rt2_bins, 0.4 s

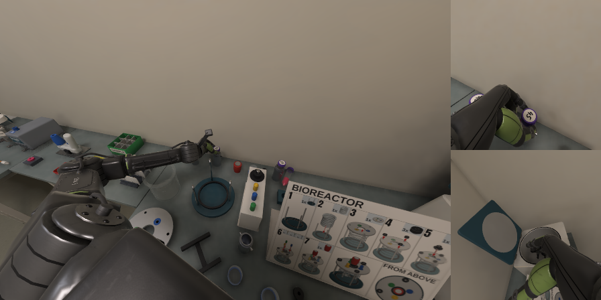R 352 -376 1313, 85 21 -49, 16 -98 -15, 96, tips 15 -12 123, 21 106 124, 4 106 125, -13 107 122, -28 104 102. L 545 355 913, 57 -39 -72, -56 -83 0, 18, tips 15 -23 124, 15 -66 125, 7 -45 62, -10 -43 56, -22 -41 51. Base. Head 30 44. Camera 92 41 1432, 63 36 -69, 50 -87 0

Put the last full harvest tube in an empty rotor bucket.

0 128 128 128 128 128 128 0 128 128 128 128 128 128 128 128 128 128 128 128 128 128 128 128 128 129 128 128 128 189 127 142 130 127 114 130 128 128 128 128 128 128 128 128 128 128 128 128 128 128
